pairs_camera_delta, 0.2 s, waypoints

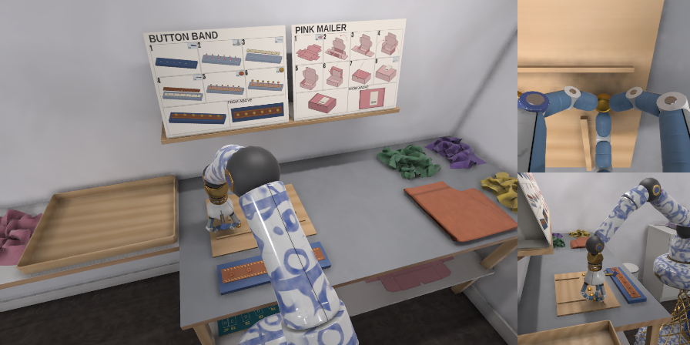R -130 198 901, 0 75 66, -96 -18 21, 15, tips 0 -16 132, 13 8 133, -13 7 132. Base. Head -15 41. Camera 769, 0 -75 -66

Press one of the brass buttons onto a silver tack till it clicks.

position x=+8 y=+0 z=-39 rotation rx=-0.1 ry=+0.0 rz=+0.0 grip=-15 thumb thumb_x=+0 thumb_y=+2 thumb_z=-1 index index_x=-3 index_y=-2 index_z=-2 middle middle_x=+2 middle_y=-1 middle_z=-1 | base forward=+0 left=+0 turn_left=+0.0
